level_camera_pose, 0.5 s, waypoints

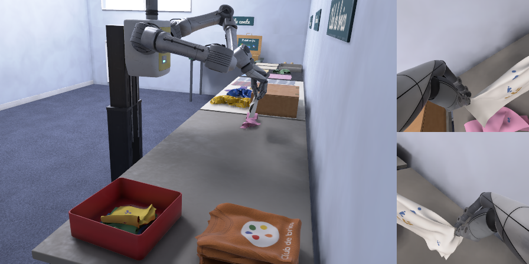R 324 363 1643, 2 100 0, 98 -2 -20, 0, tips 17 43 135, 27 55 136, 2 53 136, -12 50 131. L 365 364 1856, 2 100 0, -98 2 19, 0, tips 17 -42 135, 26 -53 135, 6 -53 135, -12 -51 131. Base. Camera 586, 1 33 94, 100 -3 0
R581591661502600500598498480000t500500500i500500500m500500500r500500500 L591591714502600500402502519000t500500500i500500500m500500500r500500500 B500500500

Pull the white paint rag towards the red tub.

R581591661501600500598499481000t505535483i494482491m503489494r500501500 L591591714501600500402501519000t505466483i494520490m500508496
